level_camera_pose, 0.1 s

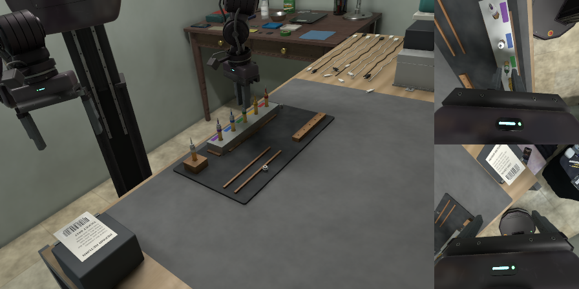R -348 319 594, 12 99 -13, -98 10 -15, 110. L 19 440 897, 0 100 0, -53 0 85, 21. Base. Camera 539, -7 54 84, 99 13 0
R413580398512599487402510485110 L505610474500600500447500585021 B500500500

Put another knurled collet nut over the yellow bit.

L505605474500600500447500585021
